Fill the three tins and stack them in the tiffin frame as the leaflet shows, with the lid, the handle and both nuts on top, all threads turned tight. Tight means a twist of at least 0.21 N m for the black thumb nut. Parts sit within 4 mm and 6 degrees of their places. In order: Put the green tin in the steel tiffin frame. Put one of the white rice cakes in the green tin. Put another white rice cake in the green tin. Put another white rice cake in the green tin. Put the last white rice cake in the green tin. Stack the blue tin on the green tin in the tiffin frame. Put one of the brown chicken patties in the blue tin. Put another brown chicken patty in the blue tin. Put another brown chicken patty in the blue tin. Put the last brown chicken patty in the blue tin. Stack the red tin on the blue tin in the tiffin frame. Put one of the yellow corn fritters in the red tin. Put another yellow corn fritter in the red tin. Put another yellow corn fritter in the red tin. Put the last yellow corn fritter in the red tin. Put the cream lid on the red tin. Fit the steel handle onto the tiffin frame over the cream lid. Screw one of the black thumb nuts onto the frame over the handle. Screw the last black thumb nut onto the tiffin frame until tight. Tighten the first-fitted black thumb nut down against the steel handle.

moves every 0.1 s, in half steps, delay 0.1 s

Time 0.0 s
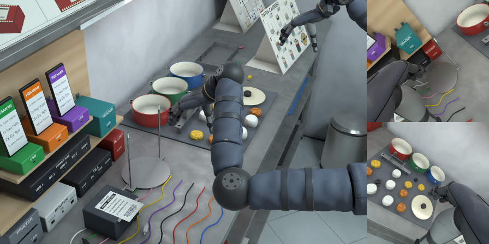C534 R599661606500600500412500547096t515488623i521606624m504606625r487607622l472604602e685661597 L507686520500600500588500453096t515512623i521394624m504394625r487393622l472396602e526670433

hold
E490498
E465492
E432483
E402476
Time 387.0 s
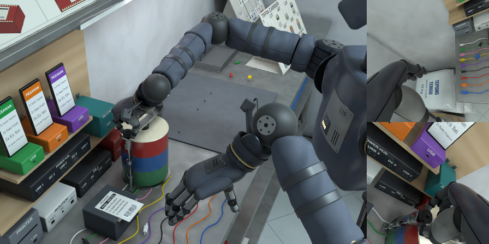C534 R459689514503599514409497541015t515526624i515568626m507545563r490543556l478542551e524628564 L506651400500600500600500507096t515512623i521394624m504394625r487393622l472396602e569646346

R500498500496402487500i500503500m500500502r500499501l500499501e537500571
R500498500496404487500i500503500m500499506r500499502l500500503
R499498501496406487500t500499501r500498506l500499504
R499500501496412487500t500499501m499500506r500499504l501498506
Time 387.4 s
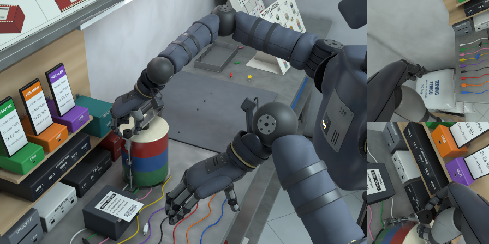C534 R459689514503599515405507471019t515523624i515572626m507544568r490541559l478542554e531629577 L506651401500600500600500507096t515512623i521394624m504394625r487393622l472396602e569646346

R499498501497416489500m499500505
R499500501497418489500t500499500m500500502r500498503l500500502
R499500501497420489500m500500502r500498503l500500502
R499500499497418489500m500500502r500499503e483522474
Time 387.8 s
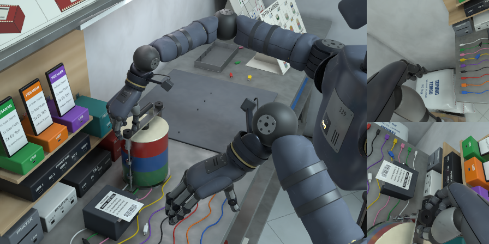C534 R459689514503599515441514421021t515522624i515572626m506544572r490539563l478540558e531634578 L506651401500600500600500507096t515512623i521394624m504394625r487393622l472396602e569646346

R499500499496412487500l501499502
R499498499496410487500r500501501
R501500499497430492500m500500501r500501501
R501500499500456494500r500501501
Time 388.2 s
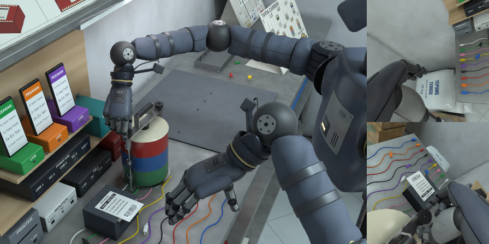C534 R459689514503599514498514401021t515522624i515572626m506543574r490540565l479539560e524639567 L506651400500600500600500507096t515512623i521394624m504394625r487393622l472396602e568647346

R501500501500478497500
hold
hold
R500500500t500505500i500494500
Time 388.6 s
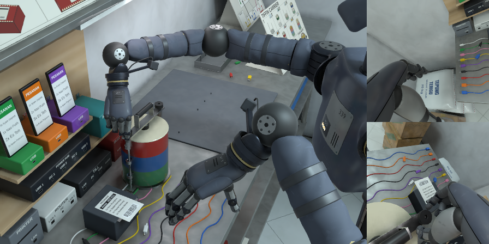C534 R459689514503599514508513401021t515522624i515572626m506543574r490540566l479539560e523640564 L506651401500600500600500507096t515512623i521394624m504394625r487393622l472396602e568647346

hold
Rt500505500i500494500
Rt500504500i500494500
Rt500499500i500494500
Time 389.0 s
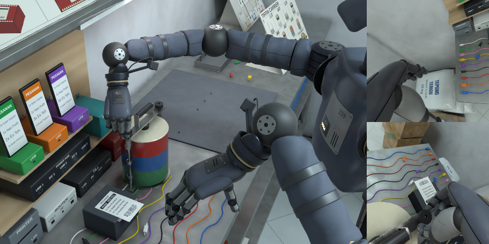C534 R459689514503599514507514401013t515526625i515566626m506543574r490540566l479539560e523640564 L506651400500600500600500507096t515512623i521394624m504394625r487393622l472396602e568647346

Rt500501499i500497499
Rt500508498i501492497m500500499r500500499l500500499
Rt501514497i502487496m500500497r500500497l500500497
R501500501500504500500t502517496i503484495l501500497e503492506
R501498501501516501500m500500497r500500497
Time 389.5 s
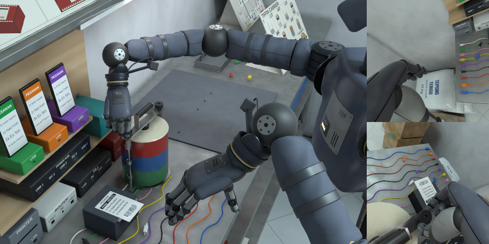C534 R459689514503599514506514401011t515528624i515564625m506543572r490540563l479539558e523639564 L506651400500600500600500507096t515512623i521394624m504394625r487393622l472396602e569647346

R501500501501532504500m500500497r500500497l501501497
R501500501501546507500m500500497
R501500501501550507500m500500497r500500497l500500498
R501498501500532506500m500500497r500500497l500500498
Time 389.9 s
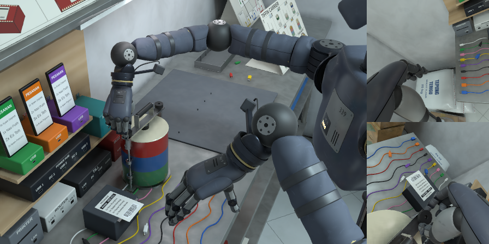C534 R459689514503599514476515404011t514528624i516564625m506544568r490540560l479540555e527638572 L506651400500600500600500507096t515512623i521394624m504394625r487393622l472396602e569646346

hold
R500500500t504515496m500500497r500501498l500501498
hold
R501500501500504500500
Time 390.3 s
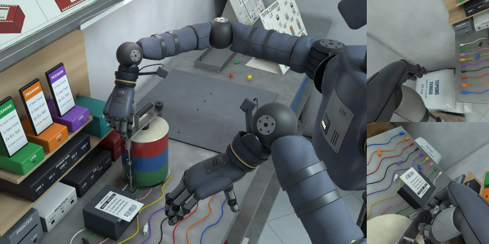C534 R459689514502599514471514405011t514528624i516564625m507544565r491541557l479541552e528637573 L506651400500600500600500507096t515512623i521394624m504394625r487393622l472396602e569646346

R501500501501518501500m500501498r499501499l500501499
R501500501501532504500e513480518
R503500500501546507500
R503498500501550507500t504516495r500502499
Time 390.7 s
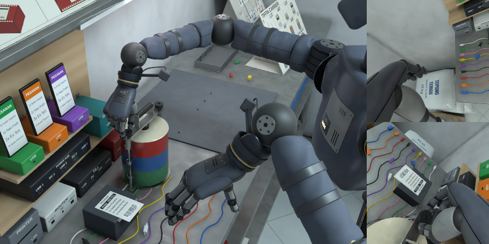C534 R459689514503599514450514414011t514528624i516564625m507545563r490542557l478542552e530634577 L506651400500600500600500507096t515512623i521394624m504394625r487393622l472396602e569646346

R503498500501530504500
R503500500500510503500
hold
Rt505515496
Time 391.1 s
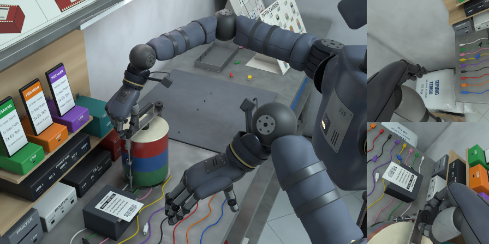C534 R459689514502599514439512422011t514528624i516564625m507545563r490543556l478542551e531633579 L506651401500600500600500507096t515512623i521394624m504394625r487393622l472396602e569646346

R501498499500504500500
R501500499501516501500
R503500500501532504500
R503500500503546506500
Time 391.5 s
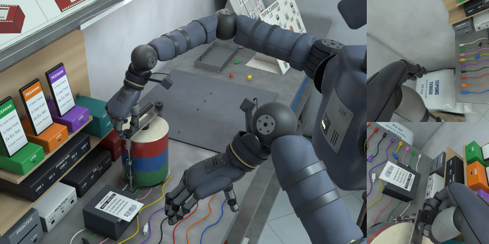C534 R459689514502599514429511430011t515528624i516564625m507545563r490543556l478542551e532632579 L506651401500600500600500507096t515512623i521394624m504394625r487393622l472396602e569646346

R503500500501550507500
R503498500501532504500
hold
R501500499
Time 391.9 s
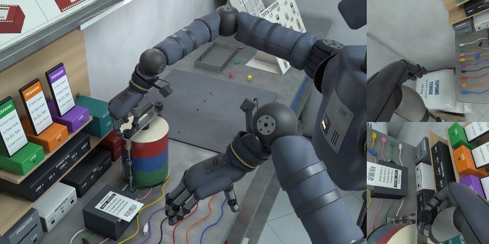C534 R459689514503599514414510449011t515529624i516565626m507545563r490543556l478542551e532630579 L506651400500600500600500507096t515512623i521394624m504394625r487393622l472396602e569646346

hold
R501498499500504500500
R501500499500516503500
R501500499500532506500e496484490
R501500499501546507500
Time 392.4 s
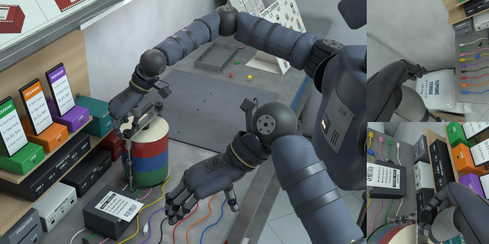C534 R459689514503599514410508456011t515529624i516564626m507545563r490543556l478542551e532628578 L506651401500600500600500507096t515512623i521394624m504394625r487393622l472396602e569647346

R501500499501550507500
R501500499501532504500
Rt506515496
hold
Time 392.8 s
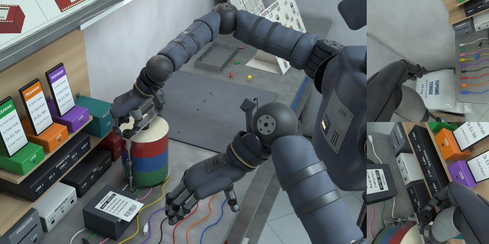C534 R459689514503599513402505482011t515529624i516564626m507545563r490543556l478542551e530627576 L506651400500600500600500507096t515512623i521394624m504394625r487393622l472396602e569647346

hold
R501500499500516503500
R501500499501534504500
R501500496503546506500
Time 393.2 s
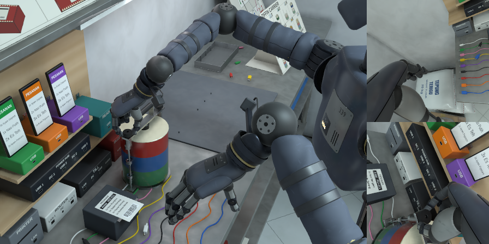C534 R459689514503599513401504491011t516529624i516565626m507545563r490543556l478542551e529626574 L506651401500600500600500507096t515512623i521394624m504394625r487393622l472396602e569647346

R500500497503550508500
R500500497501534507500
hold
hold
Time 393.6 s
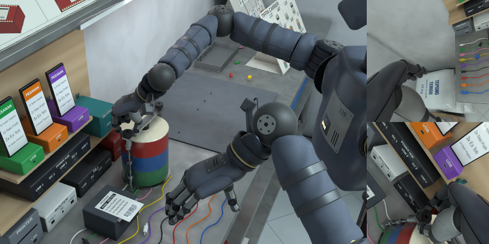C534 R459689514502599514402500518010t515529624i516565626m507545563r490543556l478542551e527626570 L506651401500600500600500507096t515512623i521394624m504394625r487393622l472396602e569647346

hold
R500500497500516503500
R500500497501534504500e487492473
R500500497501546507500
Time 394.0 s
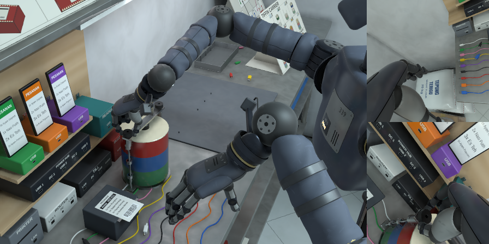C534 R459689514503599513404499526010t515529624i516565626m507545563r490543556l478542551e525626567 L506651401500600500600500507096t515512623i521394624m504394625r487393622l472396602e569646346

R500500497501552507500
R501500499503534506500
R501500499503512503500
Rt508514496
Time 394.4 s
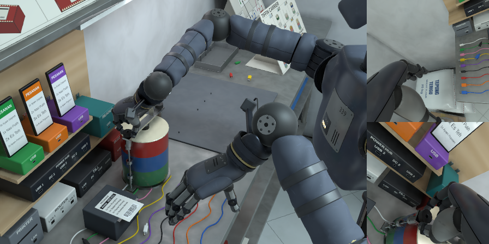C534 R459689514503599514415495552010t514530624i516565626m507545563r490543556l478542551e523626561 L506651400500600500600500507096t515512623i521394624m504394625r487393622l472396602e569646346

R500500500500502500500
hold
R499500499501504501500
R499500499501516504500
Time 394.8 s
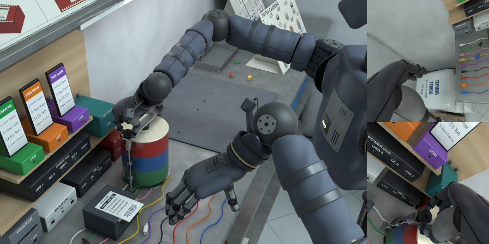C534 R459689514503599514415495553010t515530624i516565626m507545563r490543556l478542551e522626561 L506651401500600500600500507096t515512623i521394624m504394625r487393622l472396602e569646346

R500500500500530506500
R499500499501546507500e486502458
R499500499503552508500
R499500499503534506500t509514497i501483495
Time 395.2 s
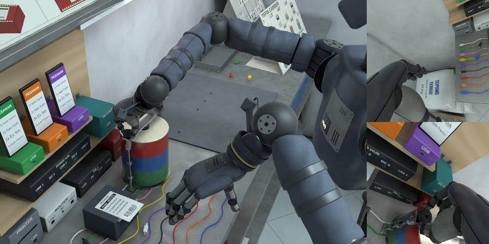C534 R459689514502599513431492572010t514530624i516565626m507545563r490543556l478542551e520627553 L506651401500600500600500507096t515512623i521394624m504394625r487393622l472396602e569647346

hold
hold
R500500500500502500500
R500500500
